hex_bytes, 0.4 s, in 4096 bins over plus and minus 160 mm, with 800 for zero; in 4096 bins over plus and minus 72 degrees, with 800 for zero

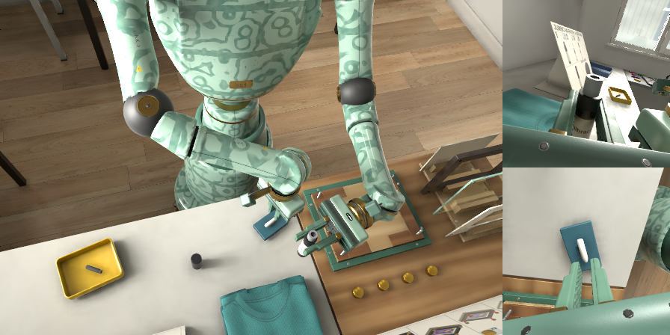R 118 879 393, 0 100 1, -60 -1 80, 14. L 163 773 276, -88 0 -48, -48 -1 88, 24. Base. Camera 945, 6 86 50, 100 -7 0

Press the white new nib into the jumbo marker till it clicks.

7D27D299A7FC7FF7DBE08800800800800800800FFF800800800
